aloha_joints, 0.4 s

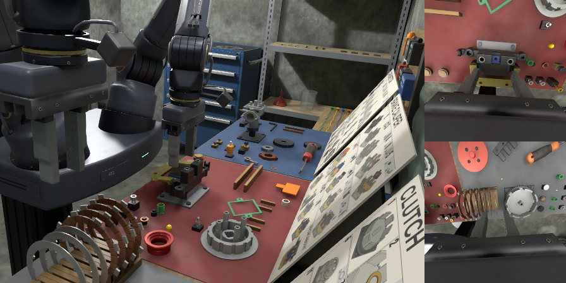R joints 5 7 -19 95 -17 71 -19, 380 -418 223, 0 0 -100, 0 -100 0, 30. L joints -28 40 18 109 -33 52 69, 339 -38 95, -1 0 -100, 0 -100 0, 63. Torso joints 531. Base. Camera 687 -714 411, -36 87 -34, 91 40 8
[-0.495, 0.702, 0.313, 1.901, -0.572, 0.916, 1.196, 0.58, 0.083, 0.115, -0.334, 1.654, -0.300, 1.248, -0.334, 0.27, 0.531, 0.000, 0.000, 0.000]

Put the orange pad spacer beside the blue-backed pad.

[-0.367, 0.693, 0.320, 1.818, -0.585, 0.978, 1.049, 0.58, 0.082, 0.115, -0.334, 1.653, -0.300, 1.249, -0.334, 0.27, 0.530, 0.000, 0.000, 0.000]
